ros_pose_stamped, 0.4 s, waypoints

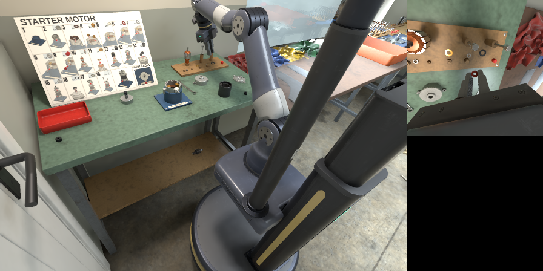R 641 -88 945, -7 -30 -95, 40 -88 25, 15. Base. Camera -227 519 1353, 59 -43 -69, -51 -85 9
pose: {position: {x: 0.6408, y: -0.0878, z: 0.9449}, orientation: {x: 0.968, y: 0.196, z: -0.066, w: 0.144}}
gripper: {position: 0.0147}
base: {forward: 0.0000, left: 0.0000, turn_left: 0.000}

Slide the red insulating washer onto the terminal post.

pose: {position: {x: 0.5774, y: -0.0043, z: 0.9741}, orientation: {x: 0.864, y: 0.357, z: -0.118, w: 0.336}}
gripper: {position: 0.0089}
